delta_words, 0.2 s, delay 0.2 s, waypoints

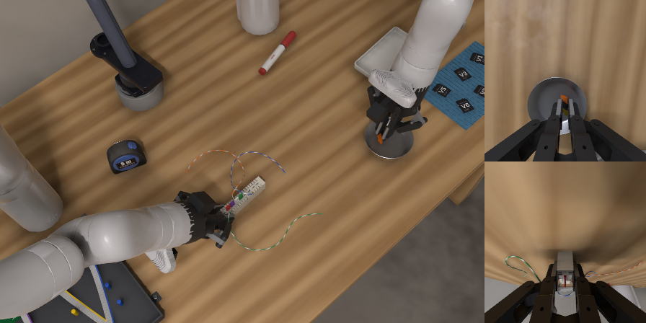R -99 919 381, 46 78 42, -69 0 73, 19. L 231 901 555, -15 98 -14, -68 0 73, 8. Camera 948, -6 88 47, 100 6 0

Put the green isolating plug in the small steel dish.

R left 1 down 11 near 2 tipleft 1 close 19 L left 21 up 30 away 5 ccw 1 open 1
